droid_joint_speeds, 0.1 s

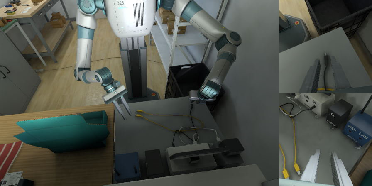R joints 16 22 -29 122 26 -81 8, 583 -100 133, 53 36 -76, 56 -83 0, 28. L joints 57 44 -77 88 79 -102 -153, 507 339 73, -42 12 -90, 29 96 -1, 28. Torso joints 804. Base. Camera 1012 -55 788, -67 5 -74, 13 99 -5

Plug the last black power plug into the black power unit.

[0.00, 0.00, 0.00, 0.00, 0.00, 0.00, 0.00, 0.78, -0.14, -0.06, -0.08, -0.12, -0.18, 0.18, -0.15, 0.78, 0.001, 0.000, 0.000, 0.00]
